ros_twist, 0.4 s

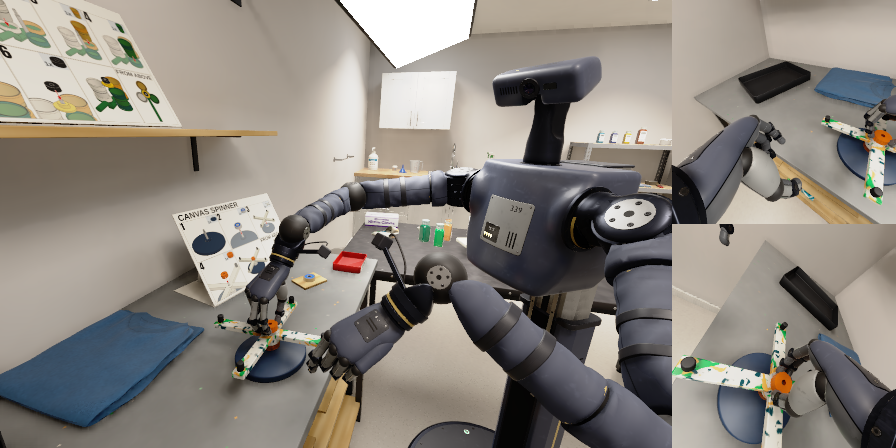R 651 -78 90, 0 -1 -100, 76 65 -1, 24, tips 15 27 124, 24 65 125, 6 68 126, -10 42 57, -22 41 52. L 569 140 156, 17 -47 -86, -94 -35 0, 39, tips 15 -10 124, 15 -83 126, 6 -44 74, -10 -40 66, -22 -39 60. Camera 694 555 512, -28 -92 -28, -96 28 2

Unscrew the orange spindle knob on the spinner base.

right_twist: {linear: {x: 0.001, y: -0.004, z: 0.002}, angular: {x: -0.01, y: 0.00, z: 1.46}}
right_gripper: {position: 0.009}
right_thumb: {thumb_x: 0.001, thumb_y: 0.006, thumb_z: -0.003}
right_index: {index_x: 0.000, index_y: -0.002, index_z: 0.000}
right_middle: {middle_x: 0.001, middle_y: 0.000, middle_z: 0.000}
right_ring: {ring_x: 0.000, ring_y: 0.000, ring_z: 0.000}
right_little: {little_x: 0.000, little_y: 0.000, little_z: 0.000}
left_twist: {linear: {x: 0.000, y: 0.000, z: 0.000}, angular: {x: 0.00, y: 0.00, z: 0.00}}
left_gripper: {position: 0.038}
left_thumb: {thumb_x: 0.000, thumb_y: 0.000, thumb_z: 0.000}
left_index: {index_x: 0.000, index_y: 0.000, index_z: 0.000}
left_middle: {middle_x: 0.000, middle_y: 0.000, middle_z: 0.000}
left_ring: {ring_x: 0.000, ring_y: 0.000, ring_z: 0.000}
left_little: {little_x: 0.000, little_y: 0.000, little_z: 0.000}
